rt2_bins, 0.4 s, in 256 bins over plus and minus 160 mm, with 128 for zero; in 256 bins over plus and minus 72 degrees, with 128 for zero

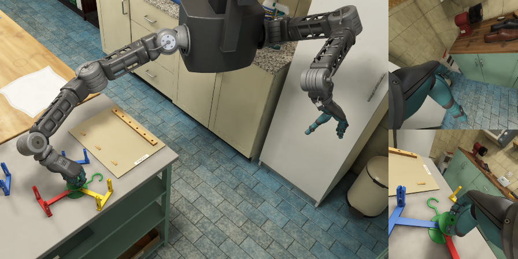R 427 -663 60, -1 1 -100, 42 91 0, 23, tips 14 25 124, 24 63 125, 6 63 125, -10 44 55. L 590 191 316, 5 -8 -99, -24 -97 7, 96, tips 15 12 123, 21 -106 124, 4 -106 125, -13 -107 122. Base. Camera 1253 -518 1149, -66 24 -72, 26 96 8

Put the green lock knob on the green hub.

0 128 127 124 128 129 128 233 128 128 128 128 128 128 128 128 128 128 128 128 128 128 128 128 128 128 0 128 128 128 128 128 128 128 128 128 128 128 128 128 128 128
